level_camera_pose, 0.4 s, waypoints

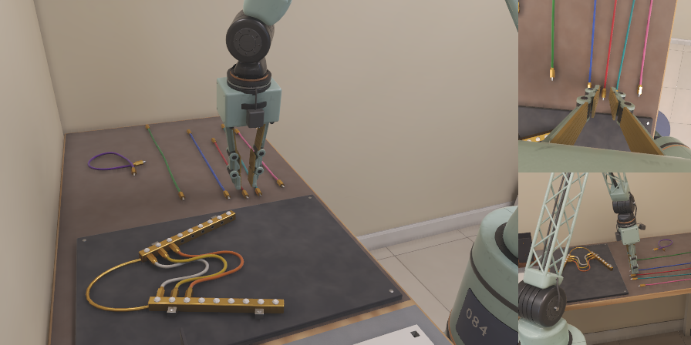R -25 495 874, -4 99 13, 95 -1 31, 25. Base. Camera 547, 1 48 88, 100 -2 0
R494624469496599513595499531025 B500500500

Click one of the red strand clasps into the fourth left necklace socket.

R494631469496599516595499532025
